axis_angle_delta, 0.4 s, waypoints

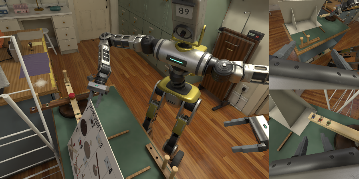R 481 -273 131, 67 21 -71, 30 -96 0, 40. L 352 365 285, 41 -77 -49, -90 -43 -7, 110. Base. Camera 873 288 783, -63 -45 -63, -62 79 5

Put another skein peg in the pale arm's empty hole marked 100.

right position: 0.4 15.5 -0.6; rotation: 0.03 -0.03 1.00 13.6
left position: 0.0 0.0 0.0
base: 0.0 0.0 0.0
